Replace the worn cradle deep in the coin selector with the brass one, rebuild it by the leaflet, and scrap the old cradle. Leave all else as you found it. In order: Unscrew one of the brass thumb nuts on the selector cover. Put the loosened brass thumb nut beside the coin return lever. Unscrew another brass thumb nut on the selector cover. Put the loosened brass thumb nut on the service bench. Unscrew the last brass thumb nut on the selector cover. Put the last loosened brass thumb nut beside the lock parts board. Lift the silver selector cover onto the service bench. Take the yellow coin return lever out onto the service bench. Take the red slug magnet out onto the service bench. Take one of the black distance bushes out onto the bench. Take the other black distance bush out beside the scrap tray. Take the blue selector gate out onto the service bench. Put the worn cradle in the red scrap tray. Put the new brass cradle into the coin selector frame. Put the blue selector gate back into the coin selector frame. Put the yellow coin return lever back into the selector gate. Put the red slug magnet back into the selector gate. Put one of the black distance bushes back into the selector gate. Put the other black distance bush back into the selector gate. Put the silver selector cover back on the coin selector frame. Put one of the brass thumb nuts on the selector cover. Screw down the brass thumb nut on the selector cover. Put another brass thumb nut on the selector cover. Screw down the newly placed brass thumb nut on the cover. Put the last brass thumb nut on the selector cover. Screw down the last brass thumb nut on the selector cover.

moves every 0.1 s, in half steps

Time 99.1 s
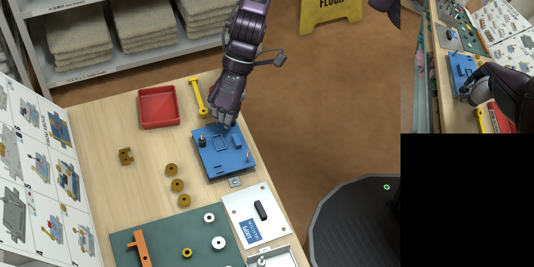C554 R508762449500600500455500411010t513523604i513555605m505536561r492534555l482533549e541705531

hold
Rt500498500i500502500
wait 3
Rt501506500i500496500
hold
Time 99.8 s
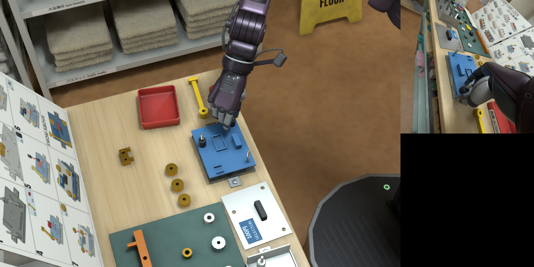C554 R508762449500600500455500411014t512520605i513558605m505537562r492534556l482533550e541705531

Rt500505500i500496500
Rt500504500i500496500
Rt500504500i500496500
Rt500504500i500495500
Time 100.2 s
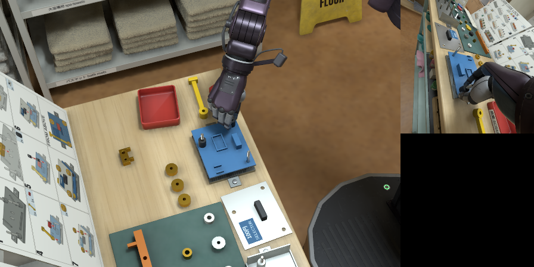C554 R508762449500600500455500411006t513526605i513553605m505537562r492534556l482533550e541705531

Rt500501500i500498500
R501500499t500507498i501493498m500500499r500500499l501500499
Rt501514495i502487495m500500497r500500497l501500498
Rt502518493i503483493
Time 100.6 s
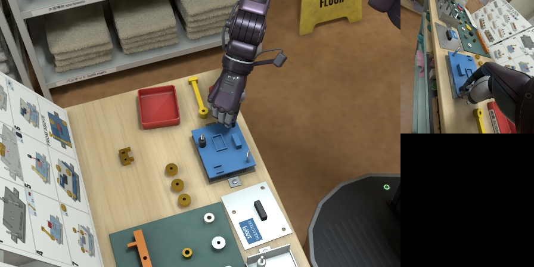C554 R508762449500600500455500411003t513528604i513551605m505537560r492534554l482533549e541705531

R501492499m500500497l500500498
R501480499t502515495i503486495m500500497r500500498l500500498
R503462497t501509497i501491497r500500498
R504448498t501508498i500493498m500500497r500500498l501500498
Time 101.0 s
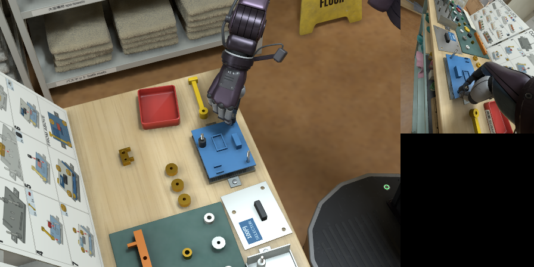C554 R508757449500600500455500411003t512528604i513551605m505537557r492533552l482533547e542704531

R504438498t502508498r500500498
R501436499i501493498m500500498r500500498l500501498
R486446495500504500500m500500498r500501498
R460464491500510500500
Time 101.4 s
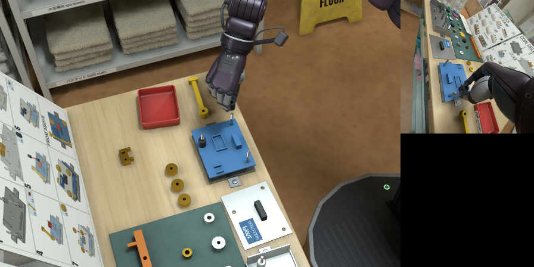C554 R507746449500600499454500411003t513528604i513551605m505537554r492534549l482534544e543700531

R430480485501518501500e478480464
R404492481501524501500m500501499r500501499l500501499e469482451
R393500478500528500500t501510497i502491497e463490439
R391512477500528500500t501512496i502489496r500501499l500501499e463500437
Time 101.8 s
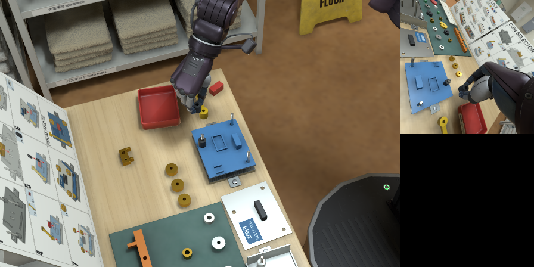C554 R488745445501600500440500420004t513528604i513551605m506538553r492535548l482535544e537697522

R406530479500524503500t501513496i502487496e468512444
R428554484500518503500t501515495i502486495r500501499e472522453
R456576492500512503500t501517494i502484494e480532471
R481586497i503483493e487538485
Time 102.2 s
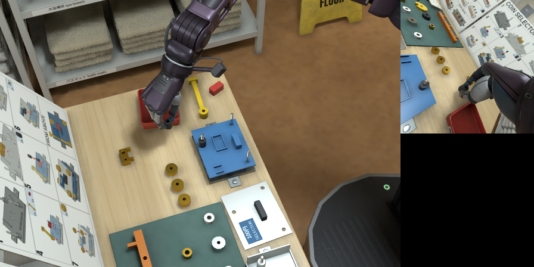C554 R474756443500600500432500427002t513529604i513551605m506538553r492536547l482535543e531701512

R496580499e491534492
R501560499t502514495i503485495m500500499
R503542500t501509497i501491497
R503526500500502500500t500502499i500499500
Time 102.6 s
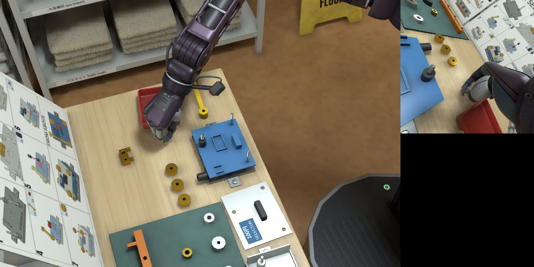C554 R474768442500600500431500427000t513535603i514544603m506538552r492536547l482535543e530706511

R503514500t500505499i500496499
Rt500499502i500502502m500499510r500498508l501497507
Rt500499502i500501502
Rt500501501i500499501
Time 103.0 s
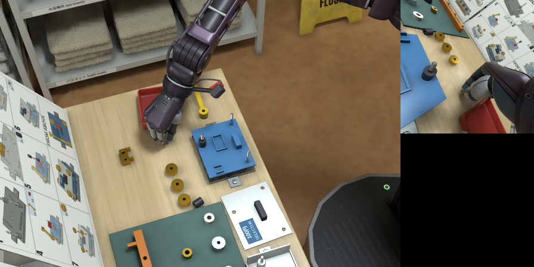C554 R474769443500600500431500428000t513534604i514546605m506537561r492534554l483532549e529707510

Rt500503500i500496500l500500502
R501492499i500497500
R503472497t500497500i500502500
R505454491t500490500i499510500
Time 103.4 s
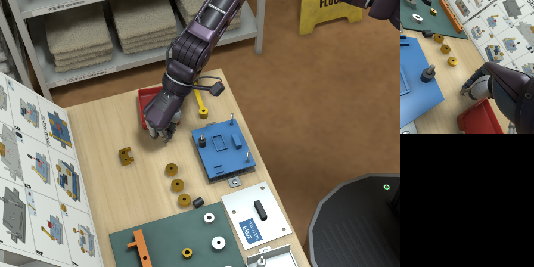C554 R474766442500600500431500428000t512533605i514545606m506537562r492534555l482532550e530706511

R514446470500502500500t501486500i499514500
R526454445t500489500i499512499
R534474420500504500500
R539490406500506500500e487476440
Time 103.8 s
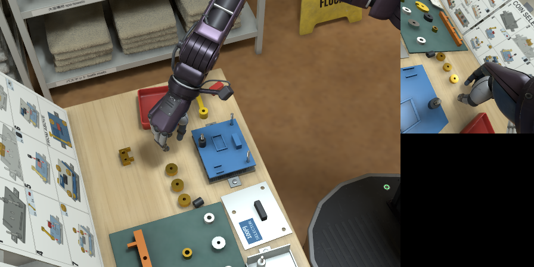C554 R479759431500600500429500429014t512521605i513558605m506537562r492534555l482532550e529702506

R542498400500506500500e487478428
R542498400501506501500e489480423
R543500402
R540502412500504500500
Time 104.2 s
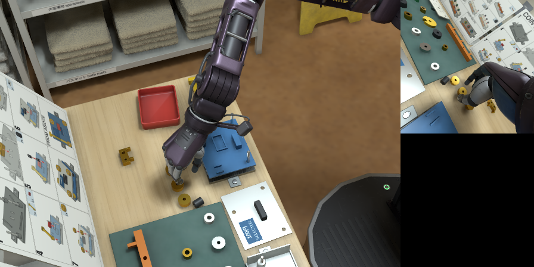C554 R487759411500600500427500432015t512520605i513559605m506537562r492534555l482532550e526698491

R531514433
R521524457500502500500
R510522480
R504514493
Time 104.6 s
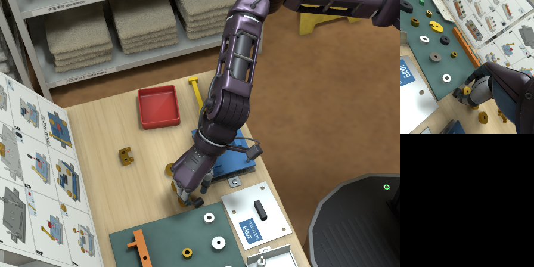C554 R490763404500600501426501433015t512520605i513559605m506537562r492534555l482532550e525700482

hold
R503500500
hold
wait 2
R506514500500504500500
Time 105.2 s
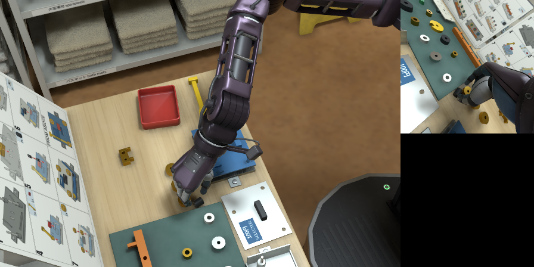C554 R490763404500600500426500433015t512520605i513559605m506537562r492534555l482532550e525701482

R508528500
R508530500500504500500
R506520500e498508496
R503510500e500500497
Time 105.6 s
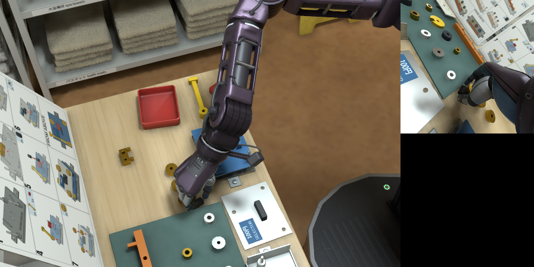C554 R491767404500600500424500435015t512520605i513558605m506537562r492534555l482532550e525703481

hold
hold
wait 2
Rt500507500i500496500
hold
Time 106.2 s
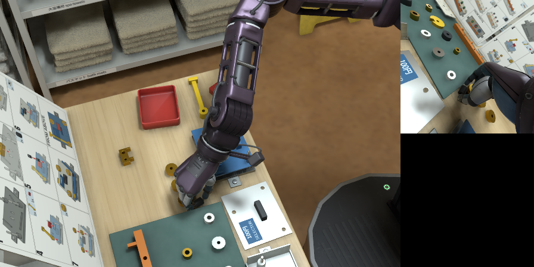C554 R491767404500600500424499435013t512522605i513558605m506537562r492534555l482532550e525702481

Ri500496500
Rt500506500i500495500
Rt500505500i500494500
Rt500506500i501494500
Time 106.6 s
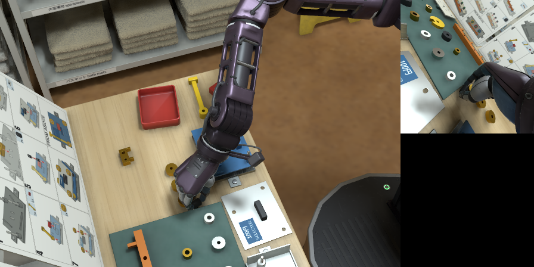C554 R490767404499600499424499435006t512528605i512557606m506537562r492534555l482532550e525702481

Rt501504498i501494498
Rt501508497i502490497m500500498r500500498l500500498
Rt501511495i502486495m500500497
Ri502486496r500500497l501500498
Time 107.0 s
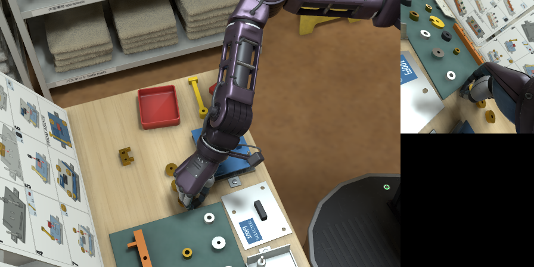C554 R490767404499600499424499435004t513530604i513557605m506537561r492534554l482532549e525702481

R504498501m500500497l501500498
R503480503t501509497r500500498
R494466503500508500500m500500497r500500498l500500498
R479462508500524500500
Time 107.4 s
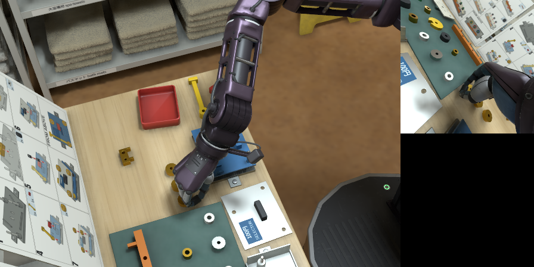C554 R490764404500600500423500436004t512530604i513555605m506537557r492534551l483533547e525701482

R464474513500540500500t501511497m500500497r500500498l500500498
R451488515500552500500e503490473
R443498518501558501500t502512496m500500498r500500498l500501498
R441498520501562501500
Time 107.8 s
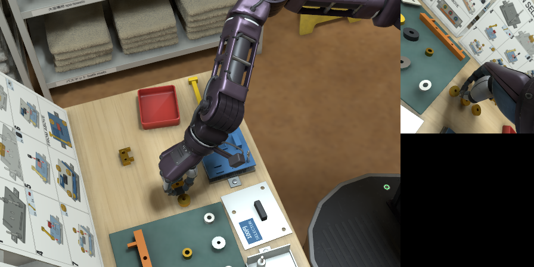C554 R482761407500600500409500459004t512529605i513555605m506537555r492534550l482533545e526699478

R441498520501562501500m500501498r499501498
R441500520500562500500
R444504520501560501500
R451514518501554501500
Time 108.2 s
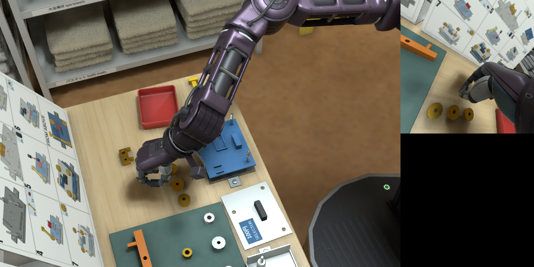C554 R469761412501600500400501506004t513529604i513555605m506538553r491534548l482534544e526703468

R464524513501540501500t501512496r500501499l500501499
R482536505501520501500
R497536500
R503528500e501512493
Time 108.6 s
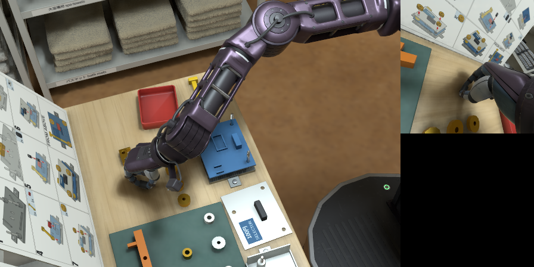C554 R464768414500600500403500524004t513529604i513555605m506538553r491535547l482534543e527709461

R503516500
hold
R501506499500500500500
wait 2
Rt501505499i501495499
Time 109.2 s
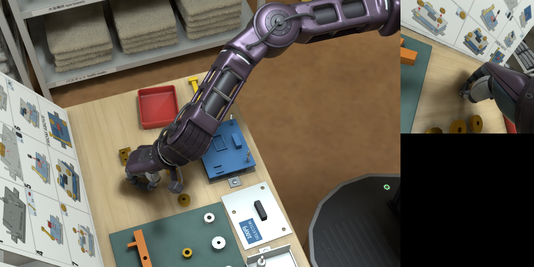C554 R464769414500600500403500524003t513530604i513554605m506538552r492535547l482535543e527709461

R501504499t500501500i500499500
Rt500498500i500502500
R503500497t500496500i500504500
R504484498t500489500i500508500m500499502r500500501l500500501
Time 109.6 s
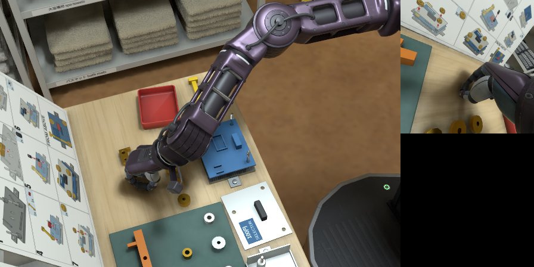C554 R464769414500600500403500524005t513529604i513556605m506538552r492535547l482535543e527709461

R504466498501496501500t500487500i500509500m500499505r500499505l501498502
R504466498509480505500t500491500i500503500r500499504l500499504
R504478496516462509500t500497500i500499500m499500505
R504494496520450513500m499500505r500500502l500500502
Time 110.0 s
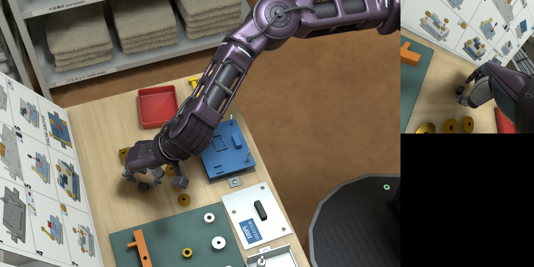C554 R464764414497600506401496511019t513517604i513562605m506537558r492534551l482533546e527705463

R504500496522446515500l500500501
R504500498523446516500m500500502r500500502l500500501
R506500497525444514500m500500501r500500502l500500501
R506502497525444514500m500500501l501500501
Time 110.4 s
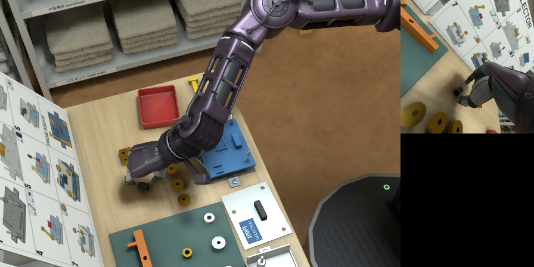C554 R464764414482597518405487473019t513518604i513561605m505537561r492534553l481533548e526703469

R506502497525442514500r500500502l501500501
R506502500523444516500l500500501
R506500500523444516500l500500501
R506502500523444516500l500500501
